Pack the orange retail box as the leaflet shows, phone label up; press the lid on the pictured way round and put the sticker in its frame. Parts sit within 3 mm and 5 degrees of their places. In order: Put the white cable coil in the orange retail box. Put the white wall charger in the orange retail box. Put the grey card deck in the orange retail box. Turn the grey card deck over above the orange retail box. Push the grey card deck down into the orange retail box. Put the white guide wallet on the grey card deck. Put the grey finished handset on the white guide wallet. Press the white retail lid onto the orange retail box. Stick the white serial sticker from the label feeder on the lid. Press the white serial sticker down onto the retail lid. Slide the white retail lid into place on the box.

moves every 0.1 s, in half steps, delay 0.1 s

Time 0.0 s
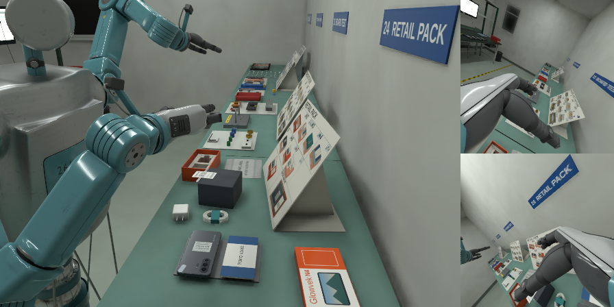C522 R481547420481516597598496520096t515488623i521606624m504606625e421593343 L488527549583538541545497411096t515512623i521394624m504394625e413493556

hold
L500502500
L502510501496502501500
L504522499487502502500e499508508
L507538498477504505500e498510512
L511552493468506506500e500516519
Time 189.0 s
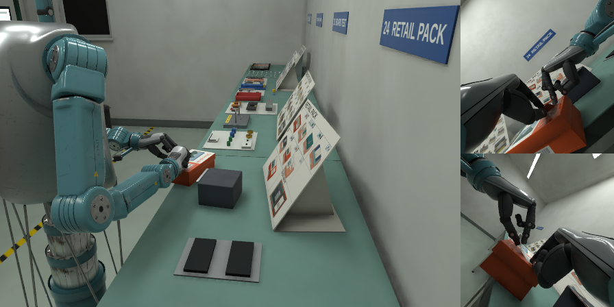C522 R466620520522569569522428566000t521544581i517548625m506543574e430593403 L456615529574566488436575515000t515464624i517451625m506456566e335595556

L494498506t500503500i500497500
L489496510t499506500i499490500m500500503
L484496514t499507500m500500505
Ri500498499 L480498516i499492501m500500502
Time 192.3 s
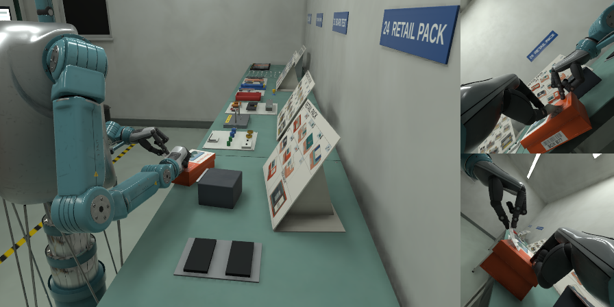C522 R466620520522569569522428566000t521544581i517549625m506543574e430593403 L447613536574566488436575515000t516464624i518452625m507456570e326591561

Ri499504500 Li501506498m500500497
Ri499505501
hold
hold
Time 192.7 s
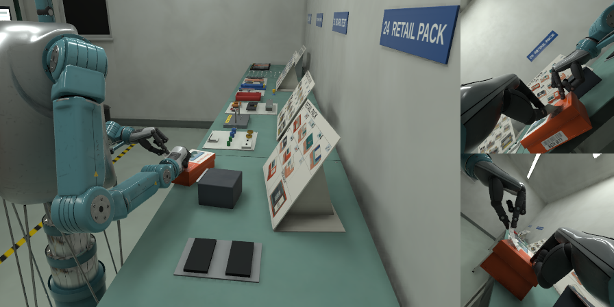C522 R466620520522569569522428566000t521544581i517550625m506543574e430593403 L447613536574566488436575515000t515464624i518452624m507456567e326591561

R499494498 L500490500
R501482496 L500480500
R501476491i499503500 L500474500
R500476487i500499500 L499474498
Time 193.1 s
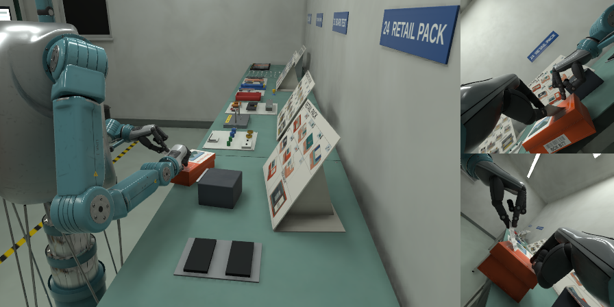C522 R466618519522570568522428566000t521544581i517550625m506543574e430593403 L447610536574566488436575515000t515464624i518453624m507456567e326590562

R500484477 L505476496
R501490466 L512478492499500498500
R501494461i500499500 L522486484
R500494464 L531492478499498496500
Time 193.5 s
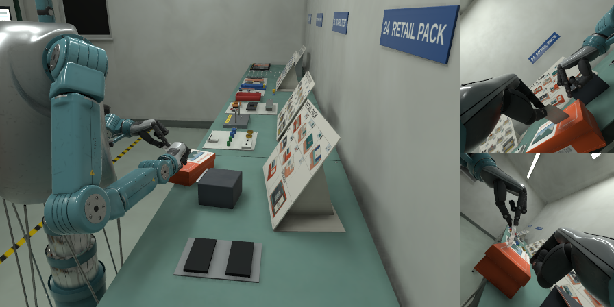C522 R466614514522570568522428566000t521544581i517549625m506543574e430590397 L449605535575565488436576514000t515464624i518453624m507456567e328590564

R501496478 L536496476
L536498475501498496500
L534498475
L530498477499498498500
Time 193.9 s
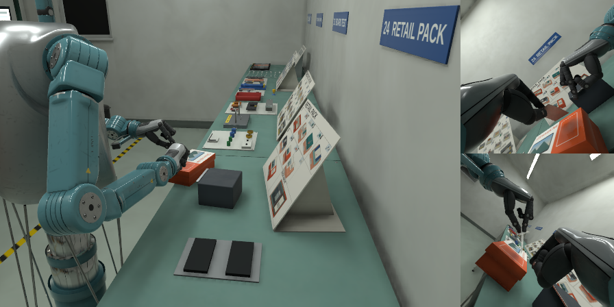C522 R466614510522570568522428566000t521544581i517547624m506543574e430587393 L456604530577563489438577513000t515464624i518453624m507456567e334594559

L519498487
L507500495499500498500
hold
hold
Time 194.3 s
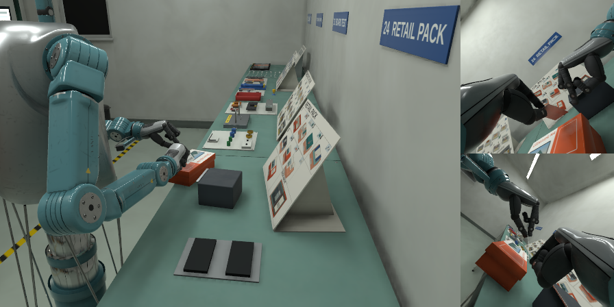C522 R466614510522570568522428566000t521544581i517547624m506543574e430587393 L460604527578562489439578513000t515464624i518453624m507456567e339596555

L502514499496498501500
L506528500494498500500
L503530501498498505500
L495522504503498509500
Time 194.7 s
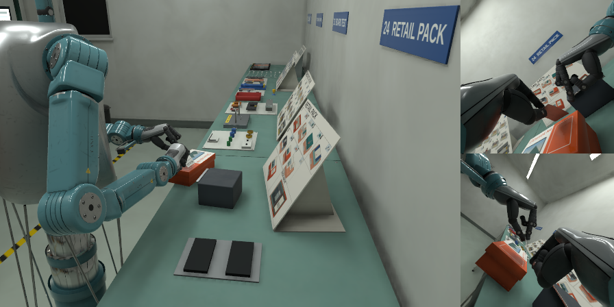C522 R466614510522570568522428566000t521544581i517547624m506543574e430587393 L461607527577562488439578510000t515464624i518453624m507456567e339597553

L491514505507500514500e503492531
L491510503509500520500
R500500500 L493508505510500522500
L494508502509500520500
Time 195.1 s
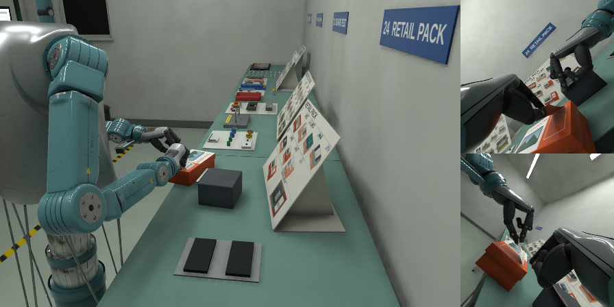C522 R466614510522570568522428566000t521544581i517547624m506543574e430587393 L459611528569572492429570514000t515464624i518453624m507456567e339596558

Lt501495499i500504498
L498502501501500504500
L500500500
hold
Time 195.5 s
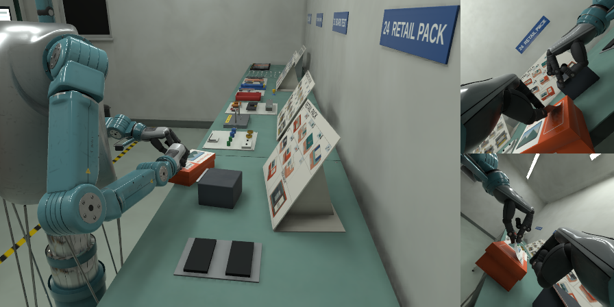C522 R466614510522570568522428566000t521544581i517547624m506543574e430587393 L458612529564577494425564516000t515465625i517454624m507456567e341595562

hold
hold
R505506507 L500504500502500506500t502493498i500502499
R509514514 L498506501503500509500
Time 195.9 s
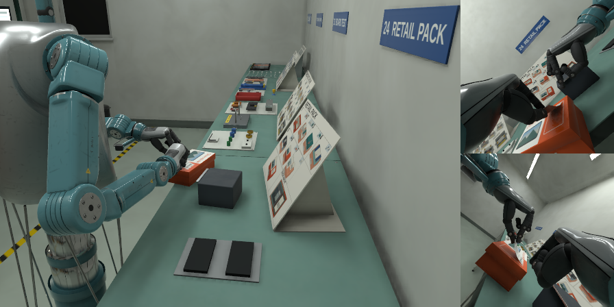C522 R466614510522570568522428566000t521544581i517547624m506543574e430587393 L458612529563577494424563516000t515465625i518454624m507456567e341595562

R512518515499498498500 L500508500506500511500
R509516514 L500510500507500513500
R505514509 L502510499506500511500
R501514504 L502508499503500509500
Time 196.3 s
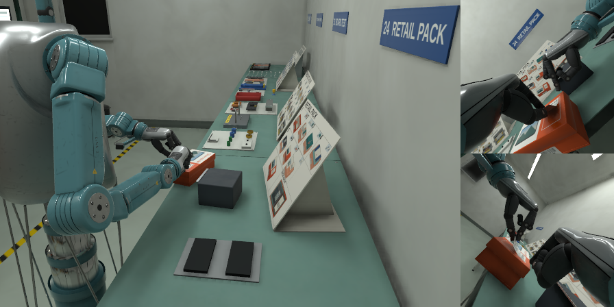C522 R468617513522570568521428566000t521544581i517547624m506543574e433589396 L457614529557582498419556518000t516465625i518454624m507456567e344594564

R501512502 L500510500503500508500
R501512502 L500508500503500508500
R500508500 L500506500
hold
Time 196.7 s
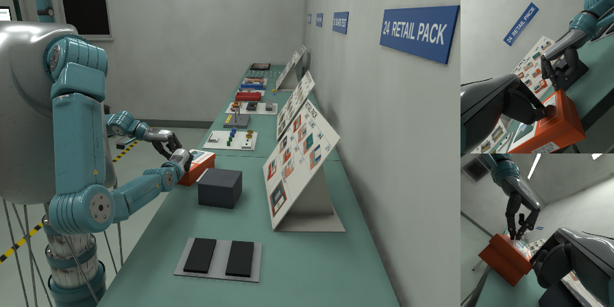C522 R468620513522569568521428566000t521544581i517547624m506543574e433590397 L457616529552585500416551519000t516465624i518454624m507456567e346594565

Ri500501500
hold
Lt499500500i500498501
Ri500502501 Lt501500500
